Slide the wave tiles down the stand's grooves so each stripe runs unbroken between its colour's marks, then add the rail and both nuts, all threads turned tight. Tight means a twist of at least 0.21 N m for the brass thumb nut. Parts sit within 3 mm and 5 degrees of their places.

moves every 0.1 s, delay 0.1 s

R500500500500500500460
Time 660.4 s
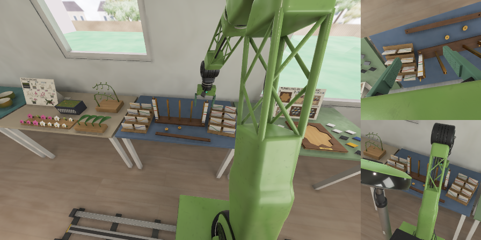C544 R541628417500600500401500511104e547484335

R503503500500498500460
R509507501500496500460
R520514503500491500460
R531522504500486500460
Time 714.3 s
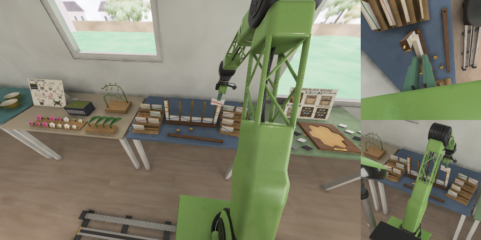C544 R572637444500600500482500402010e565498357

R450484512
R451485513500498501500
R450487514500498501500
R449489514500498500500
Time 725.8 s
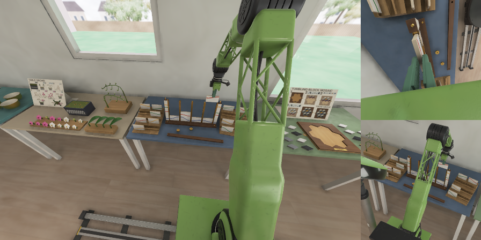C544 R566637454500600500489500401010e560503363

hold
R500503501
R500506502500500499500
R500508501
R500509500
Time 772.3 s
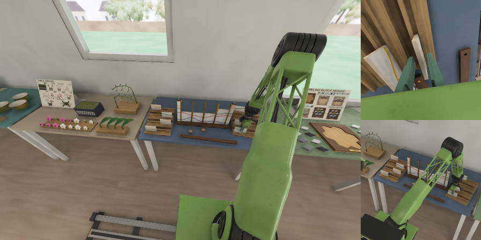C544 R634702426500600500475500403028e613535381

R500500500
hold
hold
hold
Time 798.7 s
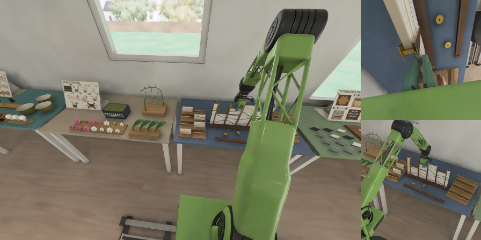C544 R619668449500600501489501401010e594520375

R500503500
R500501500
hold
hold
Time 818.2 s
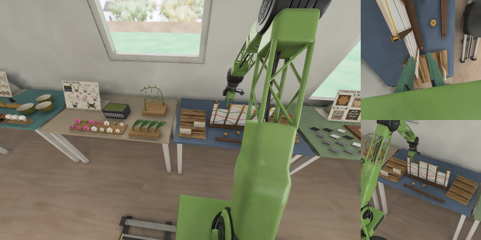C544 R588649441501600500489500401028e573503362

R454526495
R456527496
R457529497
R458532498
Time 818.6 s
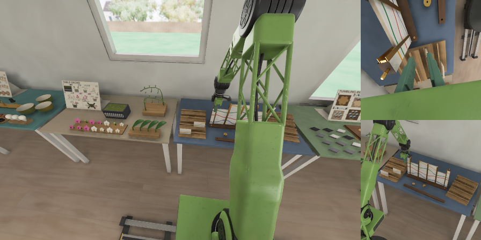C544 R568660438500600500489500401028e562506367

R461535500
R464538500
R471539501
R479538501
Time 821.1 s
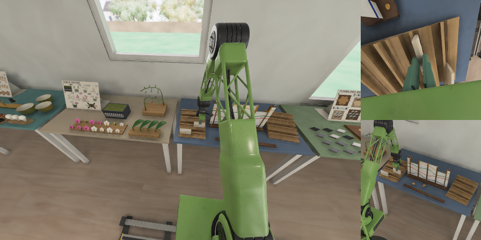C544 R545697438500600500489500401010e547529389

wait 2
R500494500
R500487500
R500477500
R501469501
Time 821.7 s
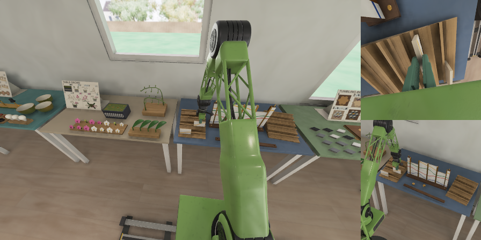C544 R545693438500600500489500401010e547527388

R505460501
R510453502
R516451502
R520452503
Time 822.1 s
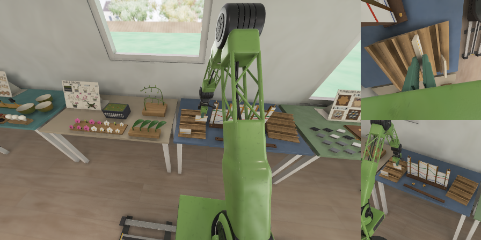C544 R548675438500600500489500401010e549516378

R523453504
R525453505
R527455505
R528457505
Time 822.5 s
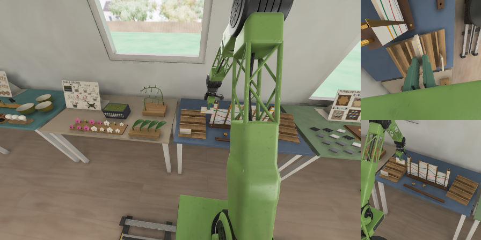C544 R558654440500600500489500401010e555505366

R530457506
R532459507
R536463509
R538469511
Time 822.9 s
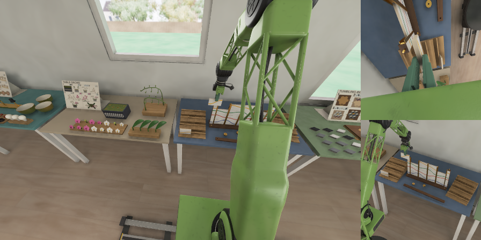C544 R571636443500600500489500401010e562498357

R541479514
R540491516
R532509516
R522522511
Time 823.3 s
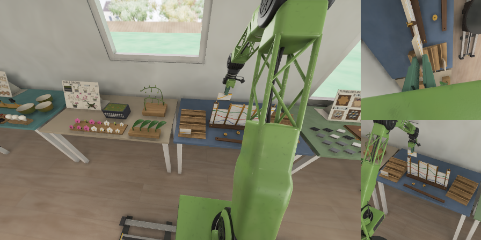C544 R588629449500600500489500401010e570498356

R511523507
R504517502
R500509500
hold
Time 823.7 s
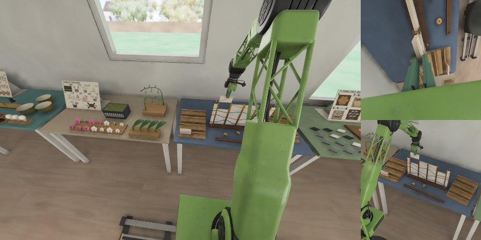C544 R593638452500600500489500401010e575503362

hold
hold
hold
R500503500
R500507499
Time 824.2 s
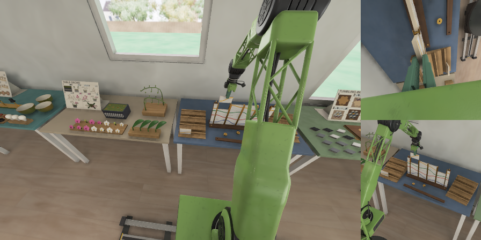C544 R593638452500600500489500401010e575504362

R500509500
R500510500
R500517500
R500524500
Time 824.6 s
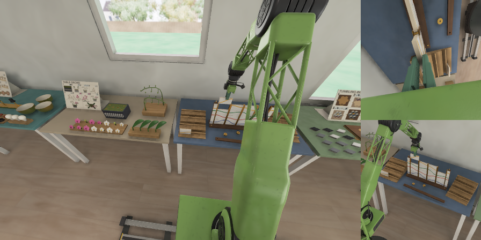C544 R593642452500600500489500401010e575505364

R500528500
R500525499
R500518500
R500511500500500500518
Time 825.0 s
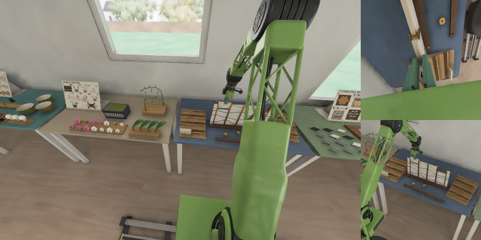C544 R593653451500600500489500401010e576510369

R500504500
R500501500
hold
hold
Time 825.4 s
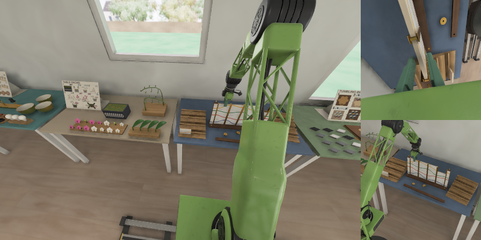C544 R593656452500600500489500401028e576511371

hold
R500493500
R500486499
R497478497
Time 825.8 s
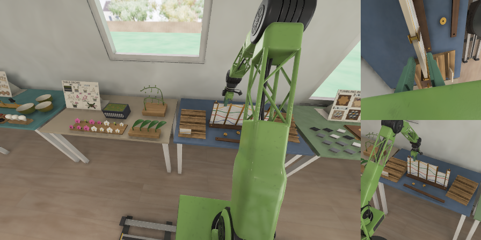C544 R593654451500600500489500401028e576511370

R491475495
R478476488
R465480481
R456492478
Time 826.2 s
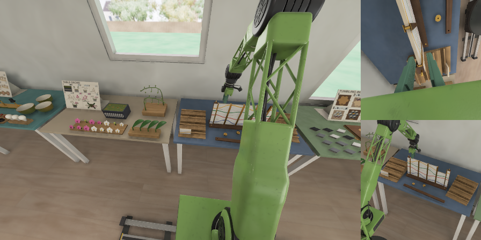C544 R586644448500600500489500401028e573505364

R453504479
R453514481
R454518482
R455523484
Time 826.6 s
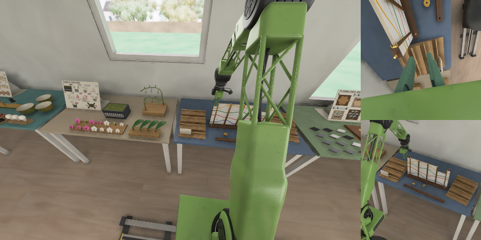C544 R566646439500600500489500401028e562499359

R456525485
R457526486
R457527487
R457529488
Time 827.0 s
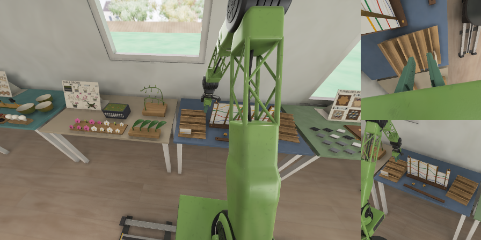C544 R547657432500600500489500401028e551501362

R458531488
R460531489
R461533489
R462535490
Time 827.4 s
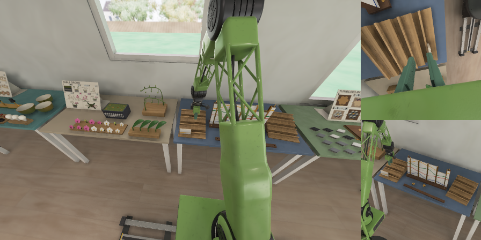C544 R529671427500600500489500401028e538507368

R464537490
R471539492
R478538494
R488529497
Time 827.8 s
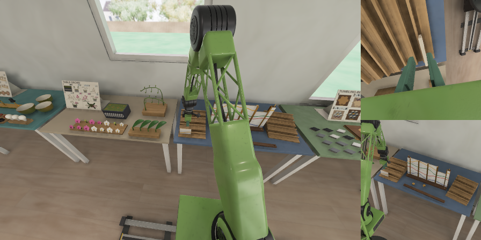C544 R515687423500600500489500401028e526517376

R495519498
R499509499
R500503500
hold
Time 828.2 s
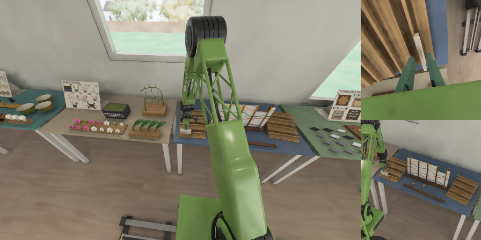C544 R513695422500600500489500401028e522524381

hold
hold
hold
R500505500
R500511500
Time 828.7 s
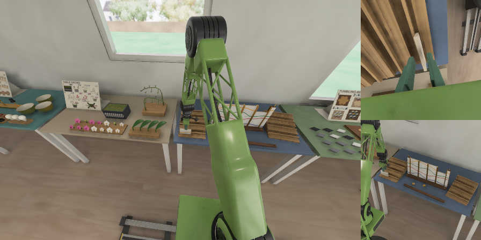C544 R513695422500600500489500401028e522524381

R500515500
R500516500
R500512500
R500508500
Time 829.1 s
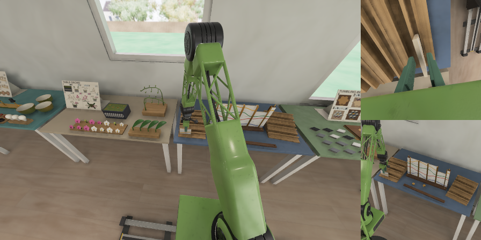C544 R513701422500600500489500401028e522528385

hold
hold
R500500500500500500479
hold
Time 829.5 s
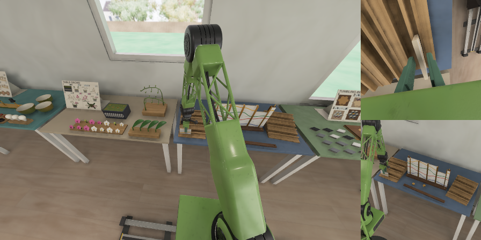C544 R513702422500600500489500401028e521530386

hold
hold
hold
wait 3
R500493500
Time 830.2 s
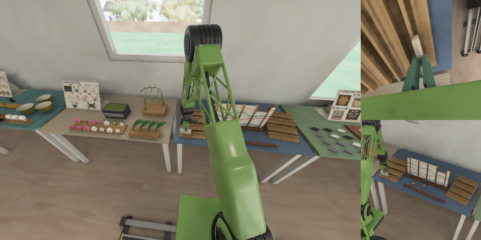C544 R513702422500600500489500401010e521530386

R501486500
R501476500
R503469500
R510460503
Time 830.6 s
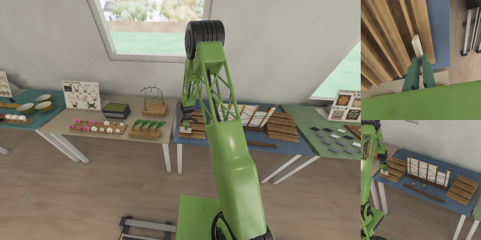C544 R513697422500600500489500401010e522525383

R520456506
R528456508
R532458509
R535460510
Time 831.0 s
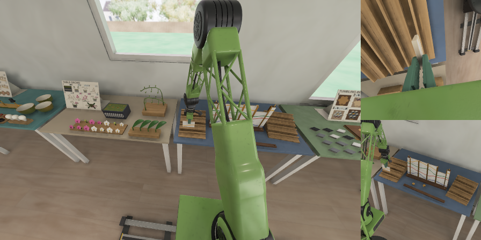C544 R521679425500600500489500401010e530513373

R537462510
R538464510
R538464511
R539464511
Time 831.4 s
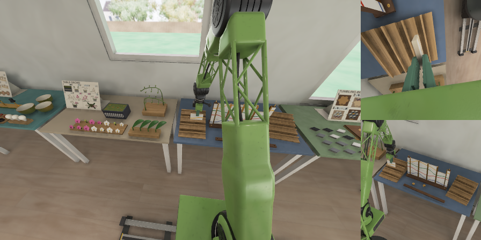C544 R536662429500600500489500401010e543503364

R539464511
R539465511
R538465511
R537467511
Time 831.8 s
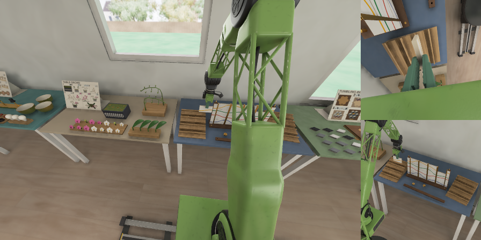C544 R553646434500600500489500401010e553497356

R534470510
R525478508
R515486505
R507493502
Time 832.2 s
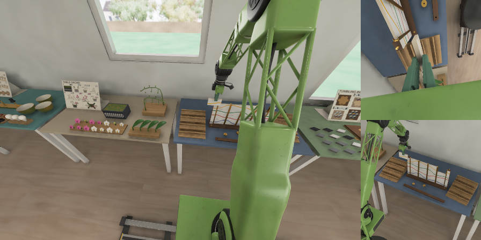C544 R567634438500600500489500401010e561494352

hold
hold
hold
B500496500
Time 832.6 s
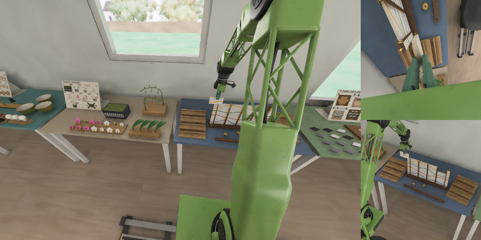C544 R569632439500600500489500401010e562494351

B500487500
B500473500
B500460500
B500451500
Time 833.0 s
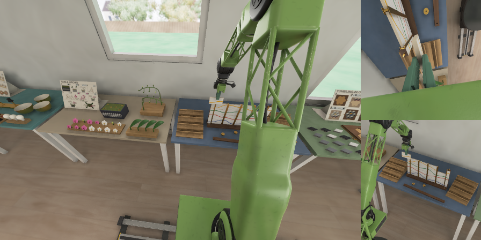C544 R569632439500600500489500401010e559494351

B500445500
B501443500
B501445500
B500451500
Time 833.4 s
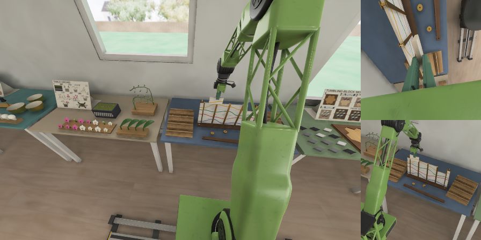C544 R569632439500600500489500401010e558494351

B500461500
B500472500
B500486500
hold
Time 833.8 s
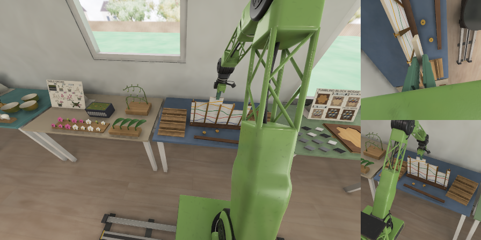C544 R569632439500600500489500401010e560494351

hold
hold
hold
hold
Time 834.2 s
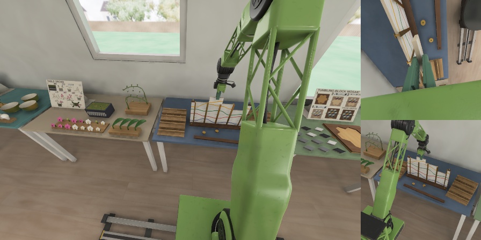C544 R569632439500600500489500401010e561494351

R501499500
R507498501
R515497502
R528495505
R540493507
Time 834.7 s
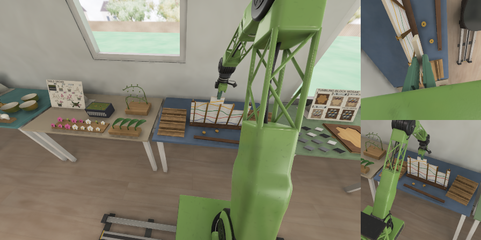C544 R572632439500600500489500401010e563494351

R548492507
R550492508
R551493508
R552496509
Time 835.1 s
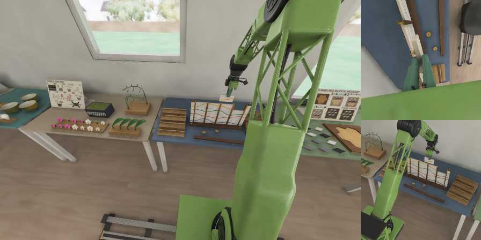C544 R591628442500600500489500401010e573495352

R553501509
R551506508
R544516507
R535523506
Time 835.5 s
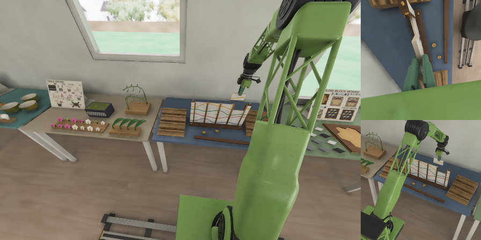C544 R614628446500600500489500401010e585500355

R520523504
R508517501
R501508500
R501503500
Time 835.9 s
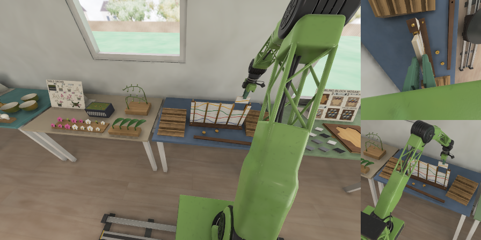C544 R624637448500600500489500401010e592506360

hold
hold
hold
hold
hold
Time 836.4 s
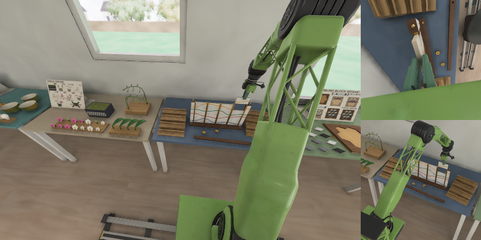C544 R624638448500600500489500401010e592506361

R499500500
hold
R499500500
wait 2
R500503500
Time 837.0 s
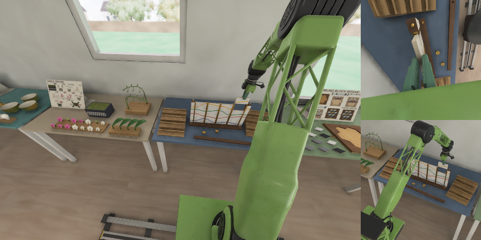C544 R624638448500600500489500401010e592506361

R500506501499500499500
R500509501
R500511500
R500517499
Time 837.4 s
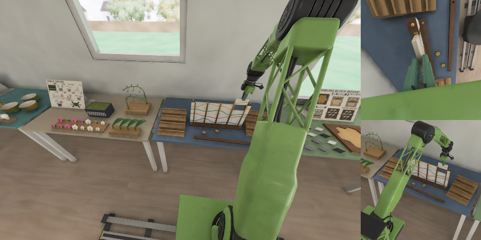C544 R624641448501600499489499401010e592507362

R500525500
R500527500
R500525500
R500518500
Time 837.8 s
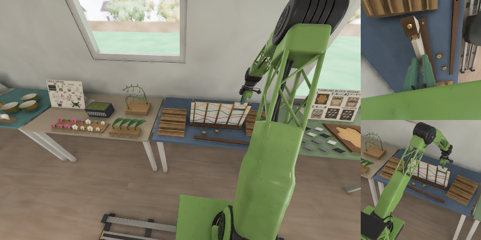C544 R624652448501600499489499401010e593511366

R500511500500500500518
R500505500
hold
hold
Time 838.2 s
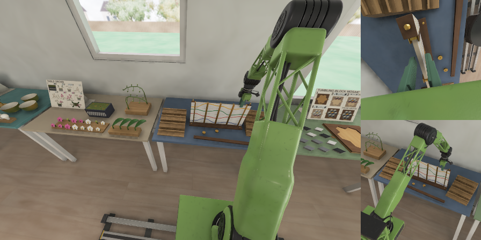C544 R624656448501600499489499401027e594514369

hold
hold
R500493500500500500514
R499485499
R496478494
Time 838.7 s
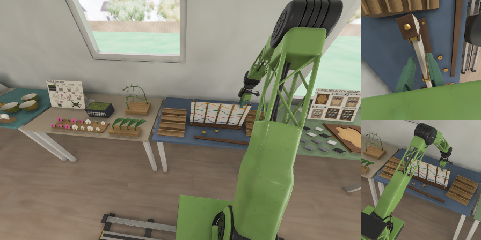C544 R624655448501600499489499401028e594514368

R491477489
R482484478
R474497468500501500500
R471514463
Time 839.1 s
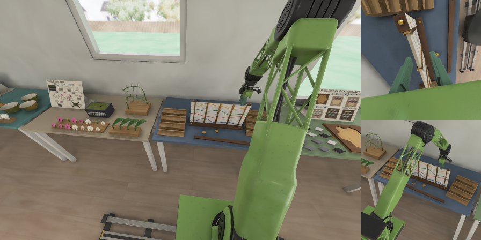C544 R620646443501600499489499401042e591507362

R471527464500501501500
R473536467500502501500
R475539469
R477542471500501500500
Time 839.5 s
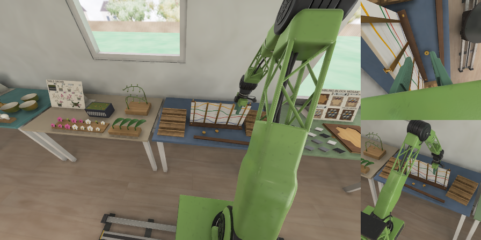C544 R608656427501600500487500401042e586503359

R479544473500501500500
R480545475
R481546476500501501500
R482547477
